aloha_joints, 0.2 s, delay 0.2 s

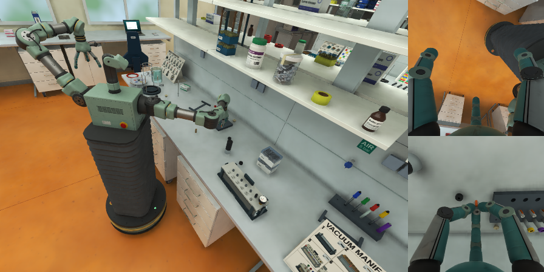R joints 93 103 -93 94 -128 100 132, 282 -689 1036, 11 -14 -99, 99 15 9, 6, tips 0 -10 145, 11 6 146, -9 5 145. L joints 0 140 26 105 -74 115 -98, 319 319 1366, 0 0 -100, 0 -100 0, 142, tips 0 82 147, 71 -41 147, -71 -41 147. Torso joints 448. Base. Camera -927 -545 1903, 77 -1 -64, 8 -99 11
[-0.005, 2.437, 0.454, 1.840, -1.288, 2.005, -1.716, 1.00, 0.000, 0.082, 0.147, 0.071, -0.041, 0.147, -0.071, -0.041, 0.147, 1.631, 1.803, -1.622, 1.632, -2.238, 1.743, 2.299, 0.05, 0.000, -0.010, 0.145, 0.011, 0.006, 0.146, -0.009, 0.005, 0.145, 0.448, 0.000, 0.000, 0.000]

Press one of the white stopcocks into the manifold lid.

[-0.008, 2.436, 0.455, 1.841, -1.289, 2.002, -1.712, 1.00, 0.000, 0.082, 0.147, 0.071, -0.041, 0.147, -0.071, -0.041, 0.147, 1.598, 2.116, -1.545, 1.759, -2.215, 1.807, 2.090, 0.12, 0.000, 0.012, 0.131, -0.017, -0.010, 0.123, 0.017, -0.009, 0.125, 0.449, 0.000, 0.000, 0.000]
